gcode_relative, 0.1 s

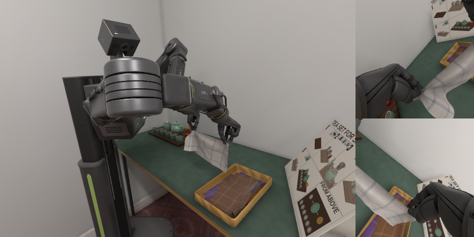R 489 -138 221, 0 0 -100, 81 59 0, 0, tips 14 32 103, 20 39 105, 4 38 102, -8 36 47, -18 35 43. L 370 23 221, 0 0 -100, -83 -56 0, 0, tips 12 -33 103, 21 -39 105, 3 -41 103, -9 -36 47, -18 -35 43. Base. Camera 356 -725 483, -8 96 -27, 100 6 -6

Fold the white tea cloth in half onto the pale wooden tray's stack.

G4 P0
